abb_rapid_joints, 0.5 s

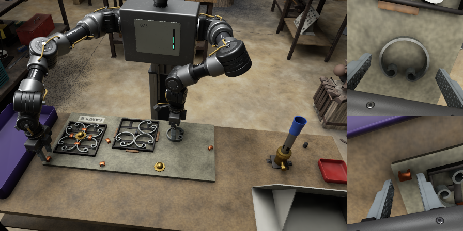R joints 92 26 -116 48 -71 18 24, 656 -378 920, 0 0 -100, -100 -2 0, 38. L joints 103 15 -123 122 -58 -4 -78, 413 136 924, 0 -1 -100, -100 0 0, 103. Torso joints 780. Base. Camera 1251 243 1798, -72 -10 -68, -16 99 2
T_ROB_R: MoveAbsJ [91.9,26.0,-116.5,48.1,-71.2,18.0,23.9], vmax, fine, tool0;
T_ROB_R: g_MoveTo 37.6;
T_ROB_L: MoveAbsJ [103.2,15.2,-123.1,121.9,-58.0,-3.9,-78.2], vmax, fine, tool0;
T_ROB_L: g_MoveTo 103.0;
Set_torso [779.7];
Set_base [0.0,0.0,0.0];

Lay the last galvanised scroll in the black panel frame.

T_ROB_R: MoveAbsJ [91.9,26.0,-116.4,48.3,-71.2,17.9,24.0], vmax, fine, tool0;
T_ROB_L: MoveAbsJ [99.9,14.1,-124.3,119.6,-57.6,-6.5,-79.3], vmax, fine, tool0;
T_ROB_L: g_MoveTo 97.0;
